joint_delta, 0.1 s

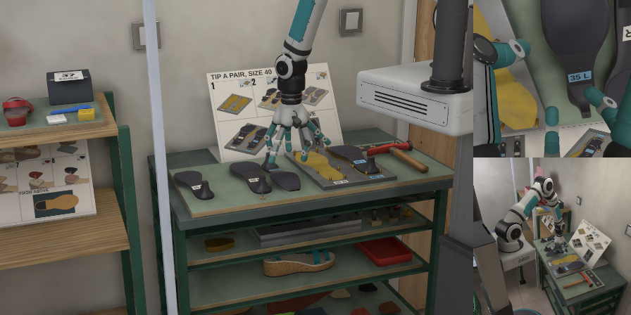R joints -16 50 107 0 23 5, 532 134 86, 0 0 -100, 98 19 0, 80, tips 0 -48 147, 112 -37 129, 28 39 147, -28 39 147, -113 -37 129. Torso joints 882. Base. Camera -843 1060 665, 83 -45 -34, -49 -87 -3

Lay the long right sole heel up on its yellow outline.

R465518460500522331501t500500500i500500500m500500500r500500500l500500500
